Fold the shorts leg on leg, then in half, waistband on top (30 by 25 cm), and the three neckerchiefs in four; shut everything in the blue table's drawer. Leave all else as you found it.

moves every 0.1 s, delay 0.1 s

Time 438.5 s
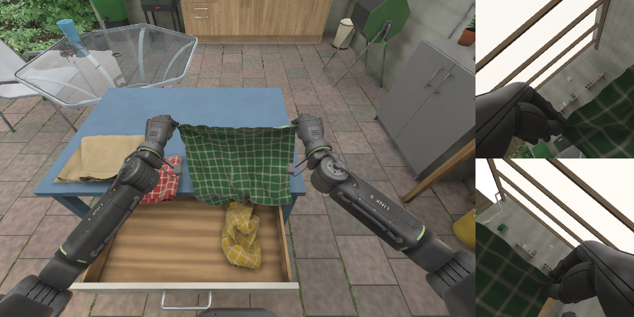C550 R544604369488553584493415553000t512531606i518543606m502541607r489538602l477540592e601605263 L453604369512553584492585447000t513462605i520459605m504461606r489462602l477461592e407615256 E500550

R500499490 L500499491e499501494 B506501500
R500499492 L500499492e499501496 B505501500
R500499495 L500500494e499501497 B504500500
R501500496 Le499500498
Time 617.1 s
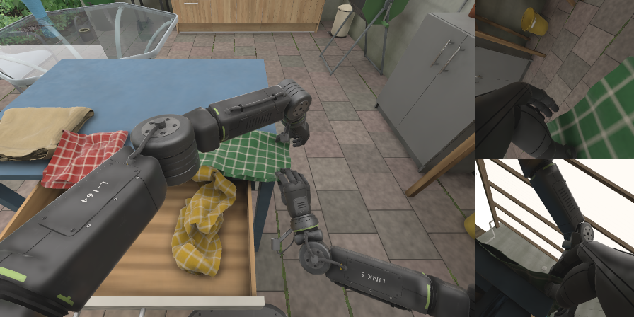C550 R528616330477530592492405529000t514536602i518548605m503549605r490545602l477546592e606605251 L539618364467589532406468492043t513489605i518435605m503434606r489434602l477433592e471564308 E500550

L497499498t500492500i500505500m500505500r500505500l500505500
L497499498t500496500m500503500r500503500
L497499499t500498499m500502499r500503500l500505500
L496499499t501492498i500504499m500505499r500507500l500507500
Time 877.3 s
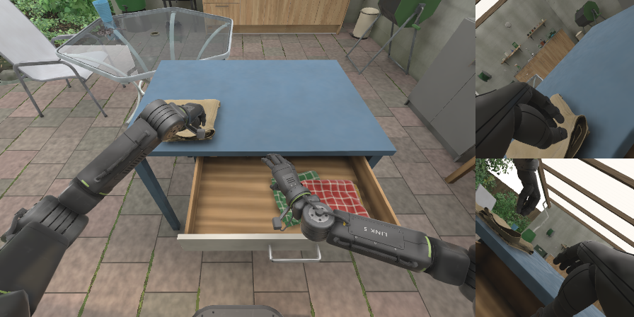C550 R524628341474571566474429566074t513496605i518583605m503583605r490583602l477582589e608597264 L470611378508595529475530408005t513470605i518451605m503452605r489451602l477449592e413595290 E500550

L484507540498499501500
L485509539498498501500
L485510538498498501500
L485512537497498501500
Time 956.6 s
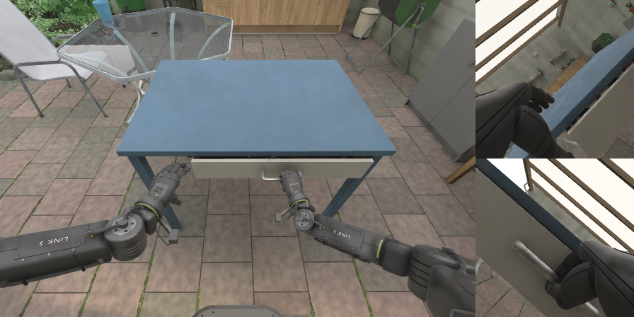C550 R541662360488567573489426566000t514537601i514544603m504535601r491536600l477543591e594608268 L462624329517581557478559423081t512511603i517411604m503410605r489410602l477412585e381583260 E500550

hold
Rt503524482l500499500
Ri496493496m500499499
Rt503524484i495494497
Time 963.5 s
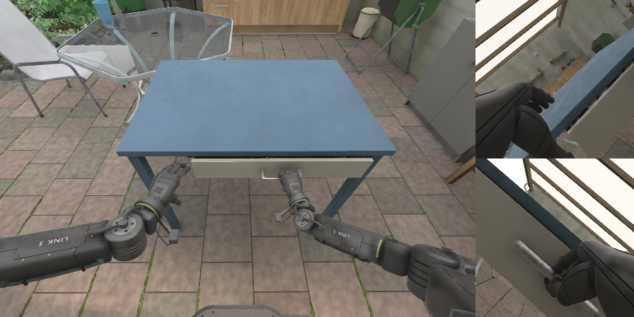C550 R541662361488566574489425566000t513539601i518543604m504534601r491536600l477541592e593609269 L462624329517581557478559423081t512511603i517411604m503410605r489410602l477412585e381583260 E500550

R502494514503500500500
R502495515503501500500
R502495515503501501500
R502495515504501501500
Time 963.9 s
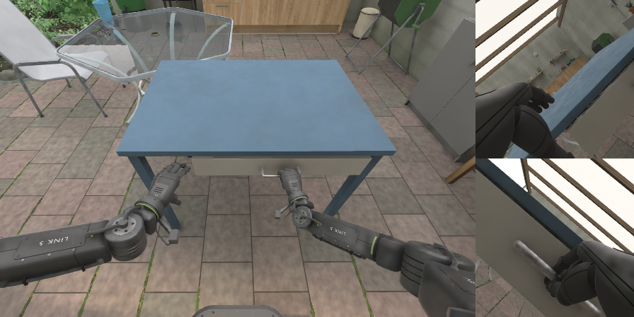C550 R541662365487564576489423563000t513539601i518543604m504534601r491536600l477541592e590609271 L462624329517581557478559423081t512511603i517411604m503410605r489410602l477412585e381583260 E500550

R502495514t505529481
R502496514503501501500
R502496512503501501500
R502496510i498482490
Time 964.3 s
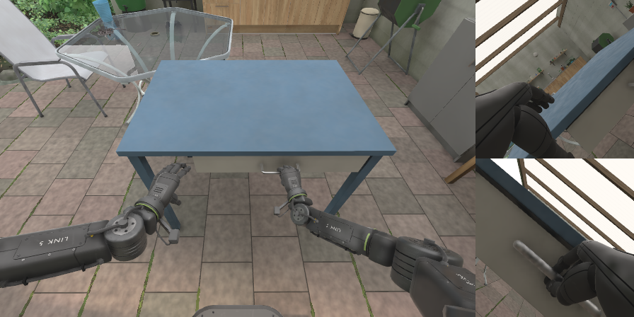C550 R541662369487561578490421560000t513540601i518543604m504535601r491536600l477541592e587610273 L462624329517581557478559423081t512511603i517411604m503410605r489410602l477412585e381583260 E500550

R502496508
hold
Rl500499500
hold
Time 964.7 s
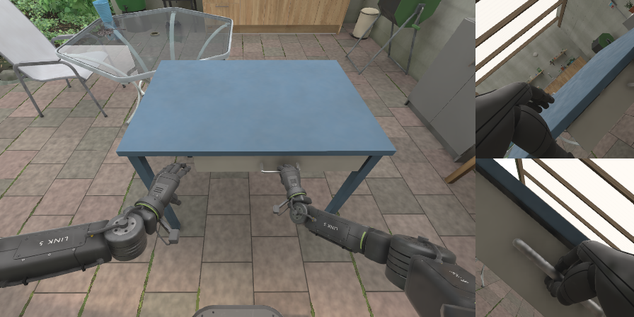C550 R541663370487560579490420560000t513541601i518543604m503535601r491536600l478539591e586610274 L462624329517581557478559423081t512511603i517411604m503410605r489410602l477412585e381583260 E500550

hold
hold
hold
Rl500499500
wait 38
R501495503
R501496505
R501497506
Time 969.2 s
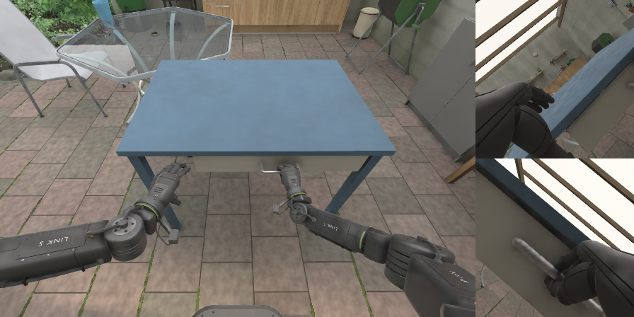C550 R541663370487560579490420559000t512541601i518543604m503535601r491536600l477539591e585610274 L462624329517581557478559423081t512511603i517411604m503410605r489410602l477412585e381583259 E500550

R500498506500500500500
R500497505
Rm501496498
hold
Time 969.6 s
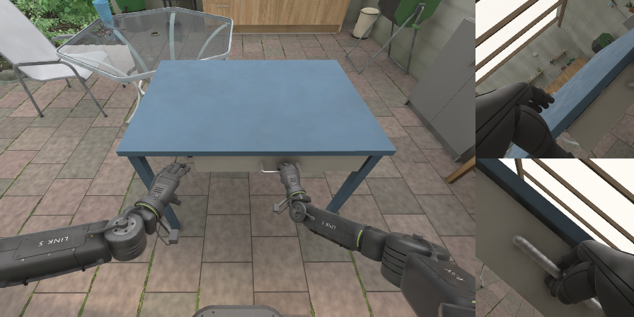C550 R541663371487560579490420559000t512542600i518544604m504535602r491536600l477539591e584610275 L462624329517581557478559423081t512511603i517411604m503410605r489410602l477412585e381583260 E500550

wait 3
Rt504523485i499484492m500497499r500501501
Rt503515491i499488495m500499500r499502501
Rt501507495i500492497m500502501r499502501
Rt499499499i500497499m499505503r499503501l500501500
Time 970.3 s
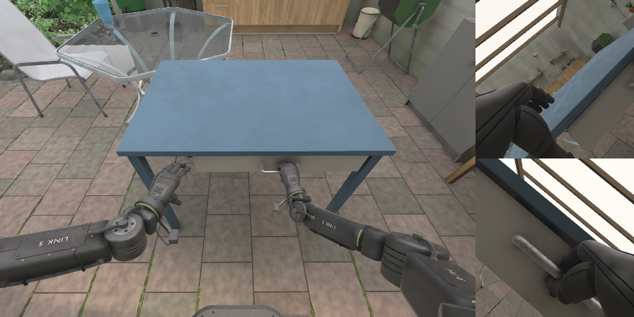C550 R541663372487560579490420559000t514541601i519545605m504533601r490537600l477539591e584610275 L462624329517581557478559423081t512511603i517411604m503410605r489410602l477412585e381583260 E500550

Rt498493501i499501500m499507504r500502501
Ri500501501r500502501
hold
hold
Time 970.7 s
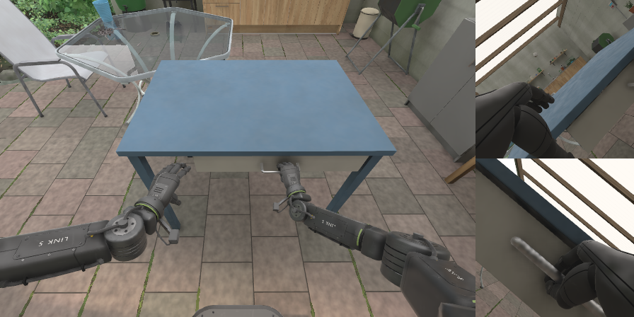C550 R541662372487560579490420559000t513537601i519547606m504537603r490540602l477540591e584610275 L462624329517581557478559423081t512511603i517411604m503410605r489410602l477412585e381583260 E500550

Ri500499499
Ri499499499
Rt500514495i499491496m501498499r500500499l500502500
Rt502526485i498484492m501494496r500498498l500503500
Rt503527484i498484491m501492495r501497499l500499500
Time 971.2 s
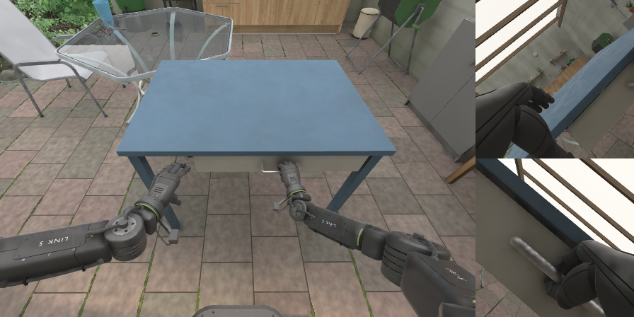C550 R542663372487560579490420559000t513539600i518543605m504539604r490539601l478541591e584610275 L462624329517581557478559423081t512511603i517411604m503410605r489410602l477412585e381583260 E500550

Rt501517491i499489495m500494497r500499500l499500500
Rt500508496i500494498m500497499r500501501
Rt499499500i499500501m500499500r499502501
Rt498494501i498504501m500501500r499502501
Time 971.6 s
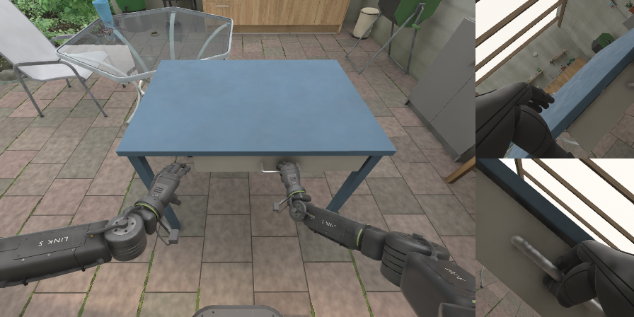C550 R541662372487560579490420559000t513539600i519543605m503539604r490539601l477541591e584610275 L462624329517581557478559423081t512511603i517411604m503410605r489410602l477412585e381583260 E500550

Rm500501500
Ri500501500
R501500499
Ri500499500
Rt498499501
Rr500502500l500502500
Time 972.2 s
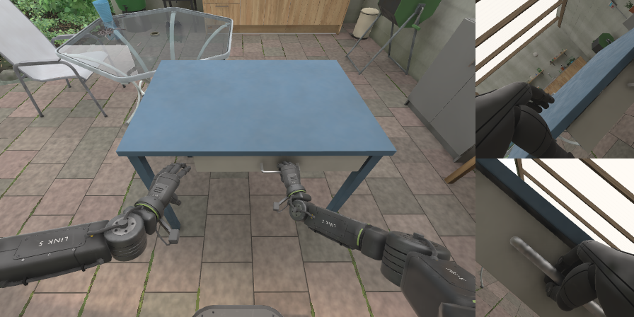C550 R542662372487560579490420559000t512536601i518545605m503540604r489541602l477542591e584610275 L462624329517581557478559423081t512511603i517411604m503410605r489410602l477412585e381583260 E500550

Rm500501500
Rt498491502i499498500m500502501l500502500
Rt498494502i499497500
hold
Ri500498500
Rt501501501
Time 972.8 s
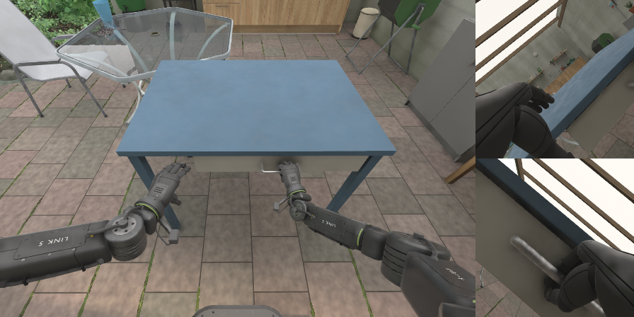C550 R542662372487560579490420559000t510530603i518543605m503541605r489542602l477544591e584610275 L462624329517581557478559423081t512511603i517411604m503410605r489410602l477412585e381583260 E500550

Rt501497501i500508500m500509500r500508500l500507500
Rt501491501i500514500m500512500r500510500l500514500
R500500499t501486500i500518500m500517501r500518501l500519500
Rt501487500i500516500m500521501r500514501l500515501
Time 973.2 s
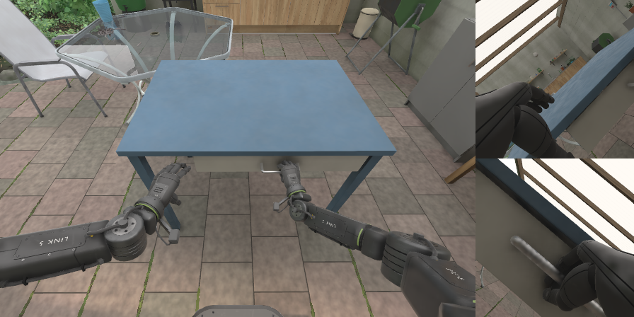C550 R542663372487560579490420560012t511524604i518551605m504546604r489549601l477554592e585610275 L462624329517581557478559423081t512511603i517411604m503410605r489410602l477412585e381583260 E500550

Ri500513500m500521501r500513501l500510500
Ri500511500m500522500r501512501
R500497504i500510500m500521501r501514500
Ri500510500m500521502r500515500
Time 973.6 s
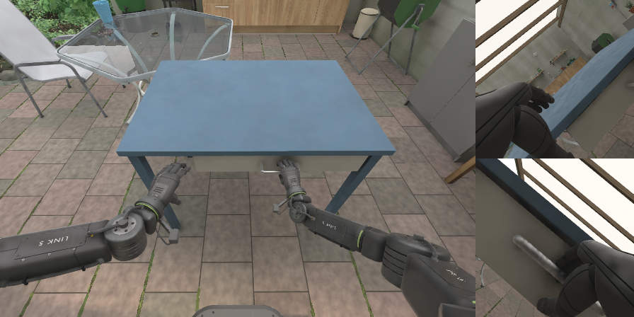C550 R542663371487560579490420559033t512514604i517562605m504558602r490559601l477567592e584610275 L462624329517581557478559423081t512511603i517411604m503410605r489410602l477412585e381583260 E500550

Rm499519502r500515500
Rm499518502
Ri500507501m499518503r499513501
R500496506m499518503
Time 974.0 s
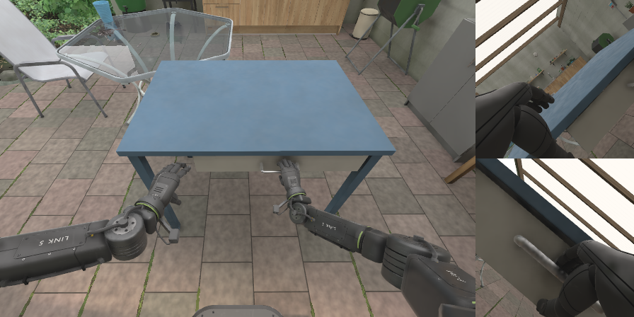C550 R542664371487560579491420559038t512514604i517565605m504563603r490564600l477567592e584610275 L462624330517581557478559423081t512511603i517411604m503410605r489410602l477412585e381583261 E500550

Ri501506501
R500495506m499518502r499512502
R500495505
R500494504m498518502r498511502
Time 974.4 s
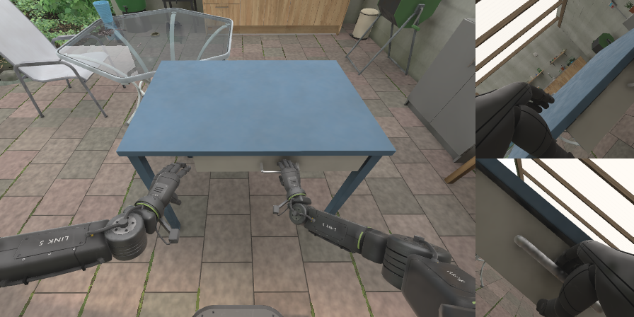C550 R542663370487560579491420559039t512514604i518566605m504565604r490565602l477567592e585610275 L462624330517581557478559423081t512511603i517411604m503410605r489410602l477412585e381583260 E500550

R500494503i500504500m498517502
R501493502m499517502
R501493501i500502500m499516502
R501493500i500500501
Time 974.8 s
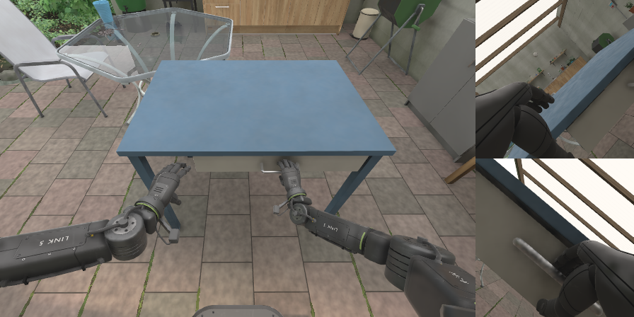C550 R542662369487560579491420559042t512514604i518569605m503567605r489567603l477567592e586610274 L462624329517581557478559423081t512511603i517411604m503410605r489410602l477412585e381583260 E500550

R501494499i500497500r499508500
R502494498i500496500m500513502
R502493497i500496499m500511501r500505500
R502493495i500498500m500508501r500502500e508495500
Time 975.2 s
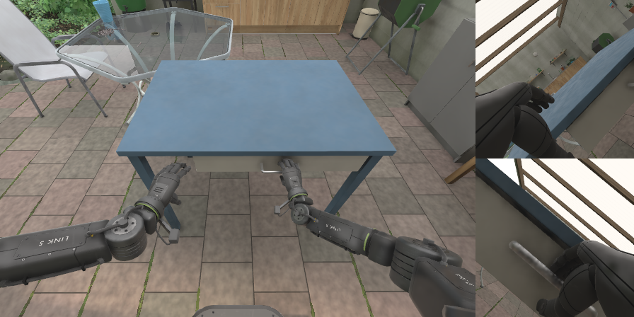C550 R542661368487560579490420559042t512514604i518566605m503572607r488573603l477567592e588610273 L462624329517581557478559423081t512511603i517411604m503410605r489410602l477412585e381583260 E500550

R501493494m500506500r501499500
Rm500502500r501494500
Rm500497500r501492499
Rm500490499
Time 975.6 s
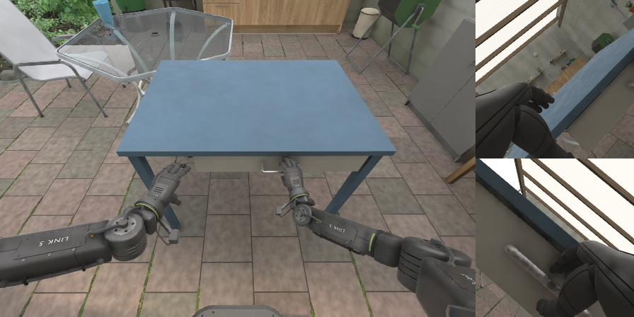C550 R542659367487560579490420559044t512514604i518565606m503575607r490568603l477567592e590608272 L462624329517581557478559423081t512511603i517411604m503410605r489410602l477412585e381583260 E500550

Rm500490498
Rr500499500
hold
Rm500499500
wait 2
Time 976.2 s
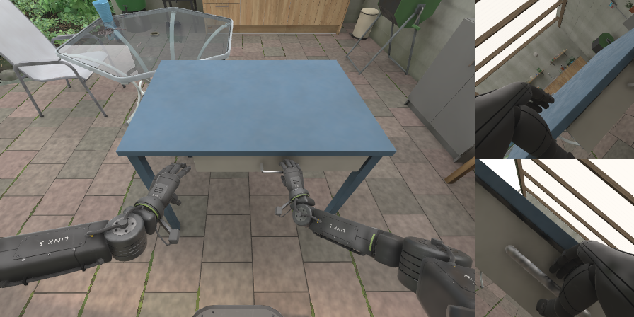C550 R542659367487560579490420559038t512514604i518565606m503565605r490565602l477567592e591608272 L462624329517581557478559423081t512511603i517411604m503410605r489410602l477412585e381583260 E500550

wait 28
R501493493t501499500i500501500m500501500r500501500l500501500
R503487486t501493500i500507500m500507500r500507500l500507500
R504482478t500488500i500512500m500512500r500512500l500512499
R504479474t500484501i500516500m500516500r500515500l500514497
R505478471t500483499i500514499m500517499r500514500l500513495
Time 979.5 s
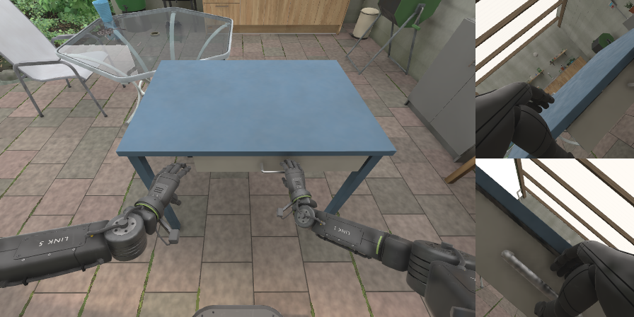C550 R543655362487560579490420560057t513505605i518574606m503574606r490574602l477577591e596606268 L462624329517581557478559423081t512511603i517411604m503410605r489410602l477412585e381583260 E500550

R505477469t500488498i500510499m500513499r500513500
R506477467499499500500i500507499l500506497
R506478465498498500500
R507479464497497499500
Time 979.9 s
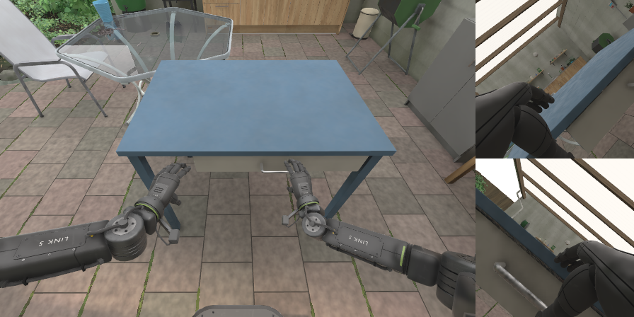C550 R545648352487561578490421560080t512491603i518588605m503590605r490589602l477587586e605602261 L462624329517581557478559423081t512511603i517411604m503410605r489410602l477412585e381583260 E500550

R507480464496497499500e526478484
R506481464496497499500
R506483464495497499500
R506484466496497499500
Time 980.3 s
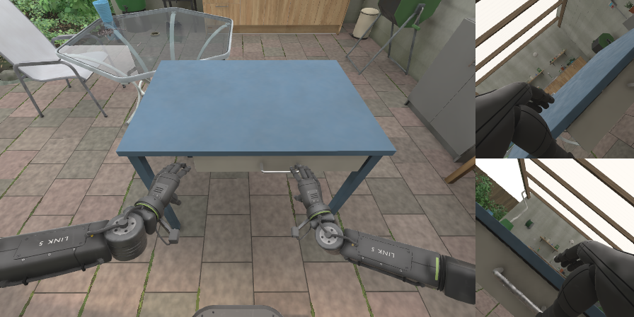C550 R547641340485565575487424563080t512490603i518588605m503590605r490590602l477588586e613595255 L462624329517581557478559423081t512511603i517411604m503410605r489410602l477412585e381583260 E500550

R506486467496497499500
R506488470496497500500
R505490473496497500500
R504493476
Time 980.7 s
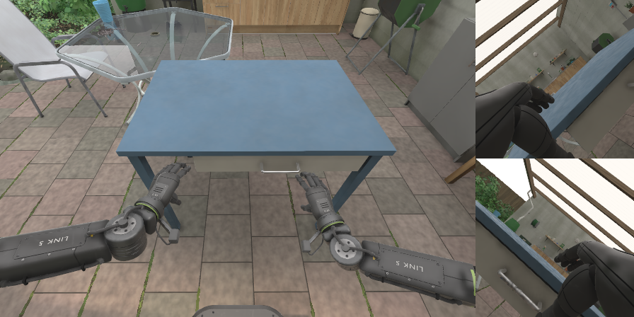C550 R549637329484569571484427567080t512490603i518588605m503590605r490590602l477588586e619588250 L462624329517581557478559423081t512511603i517411604m503410605r489410602l476412585e381583260 E500550

R503495480498498499500
R502497486
R501498493499499500500
R501499497
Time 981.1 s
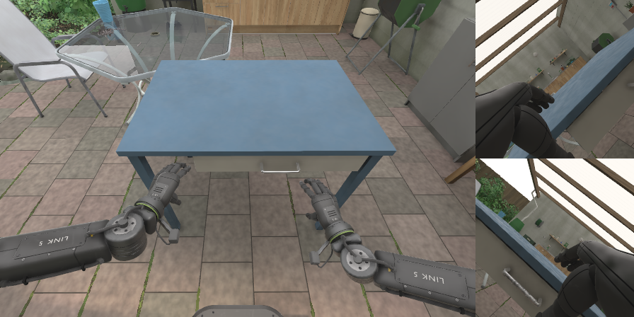C550 R550635323483570569483429568080t512490603i518588605m503590605r490590602l477588586e621585248 L462624329517581557478559423081t512511603i517411604m503410605r489410602l477412585e381583260 E500550

hold
hold
hold
hold
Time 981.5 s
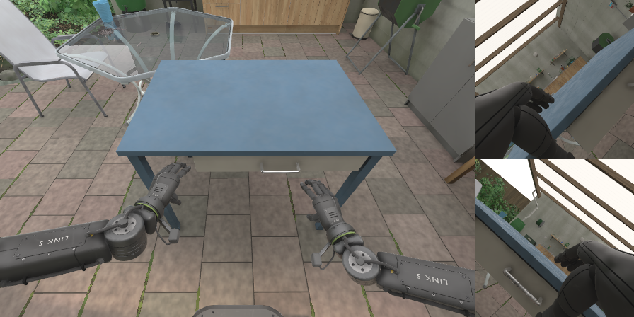C550 R550635323482571568483429568080t512490603i518588605m503590605r490590602l477588586e621585248 L462624329517581557478559423081t512511603i517411604m503410605r489410602l477412585e381583260 E500550

hold
hold
hold
hold
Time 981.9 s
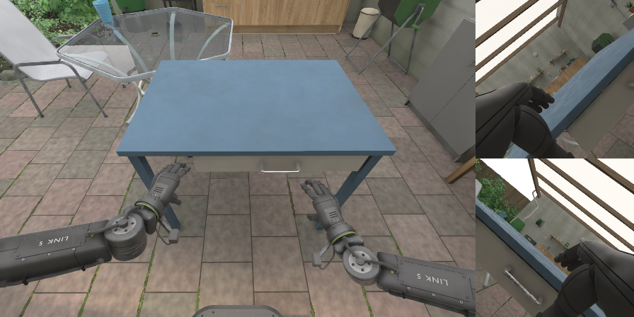C550 R550635323482571568483429568080t512490603i518588605m503590605r490590602l477588586e621585248 L462624329517581557478559423081t512511603i517411604m503410605r489410602l477412585e381583260 E500550

hold
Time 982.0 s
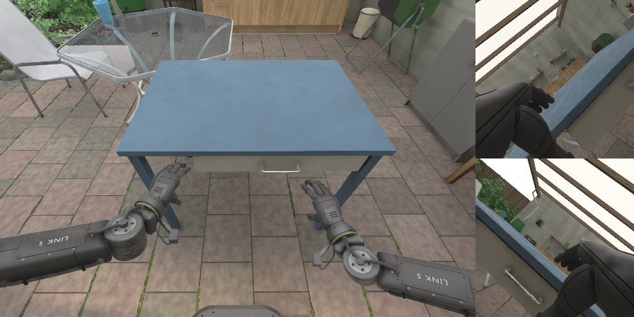C550 R550635323482571569483429568080t512490603i518588605m503590605r490590602l477588586e621585248 L462624329517581557478559423081t512511603i517411604m503410605r489410602l477412585e381583260 E500550

hold
hold
hold
hold
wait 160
done
